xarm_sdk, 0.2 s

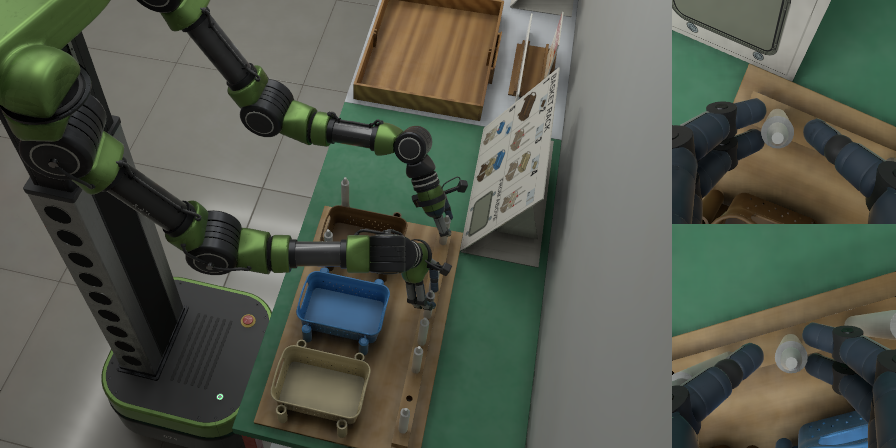R 720 -53 973, 37 -7 -93, -18 -98 0, 26, tips 0 -23 145, 12 21 146, -12 21 146. L 718 147 973, 35 12 -93, 32 -95 0, 25, tips 0 22 145, 12 -20 147, -12 -20 147. Base. Camera 762 -953 2483, -16 56 -81, 97 26 -1
right.set_servo_cartesian([719.7, -52.9, 973.4, 179.8, -21.9, -10.5])
right.set_gripper_position(178)
right.move_thumb(0.0, -22.6, 145.2)
right.move_index(11.5, 20.8, 146.5)
right.move_middle(-11.5, 21.1, 146.3)
left.set_servo_cartesian([718.0, 147.3, 973.2, 179.9, -21.5, 18.6])
left.set_gripper_position(170)
left.move_thumb(0.0, 22.1, 145.4)
left.move_index(11.5, -20.4, 147.0)
left.move_middle(-11.5, -20.1, 146.9)
base.move(0.0, 0.0, 0.0)

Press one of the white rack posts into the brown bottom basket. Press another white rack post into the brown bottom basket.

right.set_servo_cartesian([718.8, -53.0, 964.5, 179.8, -22.0, -10.5])
right.set_gripper_position(128)
right.move_thumb(0.0, -18.6, 145.2)
right.move_index(11.5, 15.8, 146.5)
right.move_middle(-11.5, 17.1, 146.3)
left.set_servo_cartesian([717.9, 147.1, 964.5, 180.0, -21.3, 18.6])
left.set_gripper_position(105)
left.move_thumb(0.0, 17.1, 145.4)
left.move_index(11.5, -14.3, 147.0)
left.move_middle(-11.5, -14.1, 146.9)
base.move(-0.1, -0.1, 0.0)
